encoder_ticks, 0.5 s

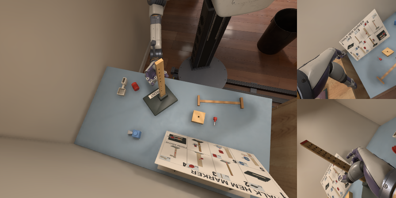R joints -50 23 18 109 35 41 92, 329 -425 914, 85 44 28, 43 -90 10, 46, tips 15 5 125, 15 89 126, 6 44 75, -10 40 66, -21 39 60. L joints 93 25 -70 102 70 -85 46, 550 1 1140, 0 0 -100, -88 48 0, 96, tips 15 12 123, 21 -106 124, 4 -106 125, -13 -107 122, -28 -104 102. Torso joints 698. Base. Camera 677 -435 1576, -36 -8 -93, 12 98 -13
1480,2304,2255,3292,2442,2517,3094,46,15,5,125,15,89,126,6,44,75,-10,40,66,-21,39,60,3105,2335,1253,3204,2843,1082,2568,96,15,12,123,21,-106,124,4,-106,125,-13,-107,122,-28,-104,102,698,0,0,2048

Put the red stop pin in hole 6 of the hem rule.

1455,2278,2243,3228,2261,2697,2930,23,15,18,124,15,74,125,6,44,75,-10,40,66,-21,39,60,3107,2334,1253,3202,2844,1081,2567,96,15,12,123,21,-106,124,4,-106,125,-13,-107,122,-28,-104,102,697,0,0,2048
